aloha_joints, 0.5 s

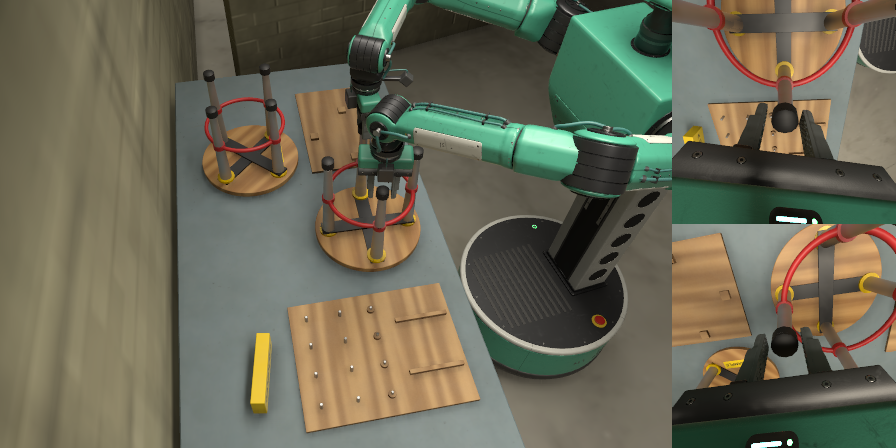R joints 104 32 -96 86 -78 92 -120, 647 -158 260, 0 0 -100, 10 100 0, 39. L joints 117 12 -119 73 122 -78 121, 678 50 262, 0 0 -100, -94 33 0, 39. Torso joints 557. Base. Camera 1021 787 1172, -19 -59 -79, -95 30 0
[2.039, 0.218, -2.078, 1.270, 2.133, -1.365, 2.104, 0.35, 1.823, 0.556, -1.681, 1.507, -1.361, 1.610, -2.101, 0.35, 0.557, 0.000, 0.000, 0.000]

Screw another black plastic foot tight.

[2.046, 0.213, -2.092, 1.267, 2.144, -1.360, 2.185, 0.00, 1.819, 0.556, -1.674, 1.505, -1.363, 1.614, -2.191, 0.00, 0.557, 0.000, 0.000, 0.000]
